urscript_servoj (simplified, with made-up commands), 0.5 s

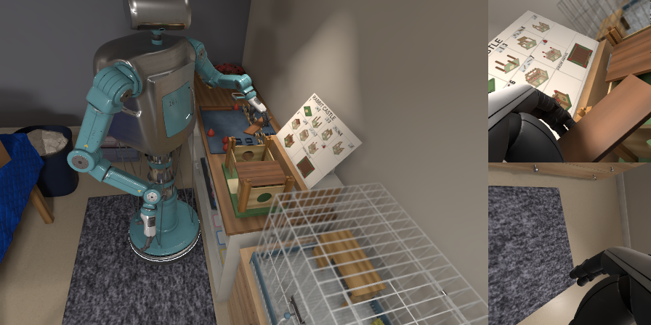R joints -21 22 -16 94 -15 -75 52, 156 -361 732, -53 -18 -83, 74 -57 -35, 96, tips 15 -12 123, 21 106 124, 4 106 125. L joints -5 47 0 133 33 -69 24, 405 303 1055, 17 -2 -99, -97 15 -17, 46, tips 15 -16 125, 21 -77 125, 5 -78 125. Torso joints 450. Base. Camera 678 -838 1774, -20 73 -65, 91 38 15
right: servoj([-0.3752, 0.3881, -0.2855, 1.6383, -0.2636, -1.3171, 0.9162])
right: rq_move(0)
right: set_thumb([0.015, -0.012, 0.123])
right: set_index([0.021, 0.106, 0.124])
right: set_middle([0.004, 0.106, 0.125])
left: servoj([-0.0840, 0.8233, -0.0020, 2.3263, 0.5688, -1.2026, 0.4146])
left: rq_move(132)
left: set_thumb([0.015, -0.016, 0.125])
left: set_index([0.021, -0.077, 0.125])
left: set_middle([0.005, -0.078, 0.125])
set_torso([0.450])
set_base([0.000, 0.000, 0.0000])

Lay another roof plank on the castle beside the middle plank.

right: servoj([-0.3761, 0.3883, -0.2852, 1.6391, -0.2636, -1.3164, 0.9166])
left: servoj([0.3497, 0.7892, -0.3286, 2.1649, 0.9234, -1.1610, 0.0470])
left: rq_move(172)
left: set_thumb([0.017, -0.049, 0.116])
left: set_index([0.021, -0.057, 0.121])
left: set_middle([0.004, -0.065, 0.122])
